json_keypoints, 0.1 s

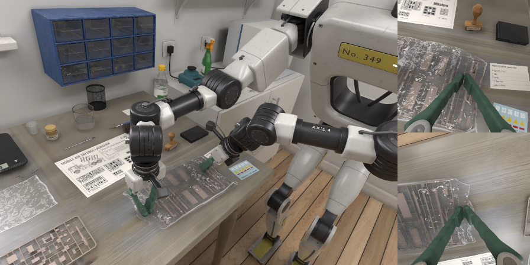R 745 -291 13, 0 0 -100, 100 -5 0, 0. L 488 -295 35, 0 -53 -85, -100 0 0, 1. Camera 1053 112 630, -65 -52 -55, -68 72 12
{"right": {"points": [745.2, -291.6, 132.8, 735.1, -290.9, 12.8, 755.1, -291.9, 12.8]}, "left": {"points": [488.1, -231.0, 136.9, 477.2, -294.6, 35.1, 498.4, -294.6, 35.1]}}

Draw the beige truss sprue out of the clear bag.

{"right": {"points": [758.1, -288.1, 129.3, 747.8, -287.4, 9.3, 768.1, -288.4, 9.3]}, "left": {"points": [488.8, -231.2, 136.4, 478.4, -294.8, 34.6, 498.4, -294.8, 34.6]}}
